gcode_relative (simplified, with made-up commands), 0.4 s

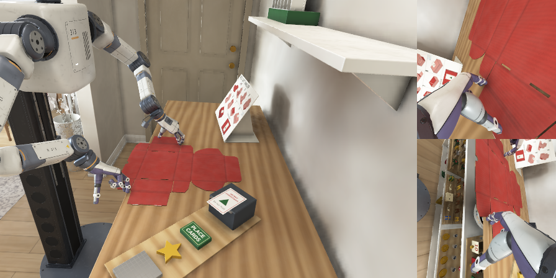R 251 -203 842, 19 -34 -92, 64 75 -15, 96, tips 15 -12 123, 26 108 123, 7 106 125, -10 40 66, -22 39 60. L 401 245 844, -6 40 -92, -97 19 14, 96, tips 15 12 123, 22 -101 126, 6 -106 125, -10 -40 66, -21 -39 60. Camera 574 -954 1485, 2 89 -46, 100 1 6

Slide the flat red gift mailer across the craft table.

T1 G91 G1 X-32.8 Y-14.5 Z-5.5
T1 M100 (index) -1.9 0.3 0.5
T2 G91 G1 X-27.9 Y-9.4 Z0.0 A0.3 B0.1 C-6.0 S96.0
T2 M100 (index) 0.8 -0.7 -0.5
